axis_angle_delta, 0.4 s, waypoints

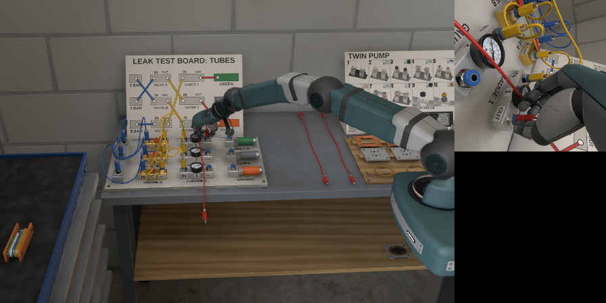R 590 -626 868, -12 -50 -86, 97 -26 1, 14, tips 15 32 124, 24 61 125, 6 62 125. Base. Camera 632 1034 1797, -6 -85 -52, -100 7 0

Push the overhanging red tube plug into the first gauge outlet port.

position: 0.0 0.1 0.1; rotation: 0.79 0.59 0.16 0.6; gripper: 1.9; thumb: 0.0 -0.2 0.0; index: 0.0 0.4 0.1; middle: 0.0 0.2 0.0
base: -0.1 0.0 0.0
